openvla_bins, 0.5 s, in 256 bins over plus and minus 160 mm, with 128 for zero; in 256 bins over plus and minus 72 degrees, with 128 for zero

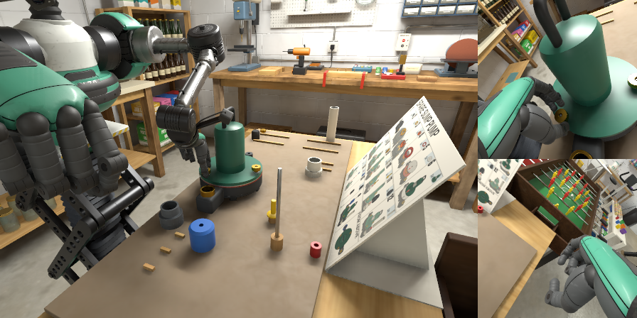R -144 32 240, 3 90 44, 94 13 -32, 14, tips 18 26 107, 17 68 108, 7 43 74, -10 41 66, -22 39 60. L -92 26 740, 18 84 52, 13 50 -86, 27, tips 15 -26 125, 24 -67 126, 6 -68 126, -10 -40 64, -22 -40 58. Base. Camera 1254, -3 -90 -43

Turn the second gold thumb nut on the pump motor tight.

128 128 128 128 128 128 38 128 128 128 128 128 128 128 128 128 128 128 128 128 128 128 128 128 127 125 39 86 13 128 125 128 128 134 128 128 133 128 128 128 129 129 129 129 128 128 128
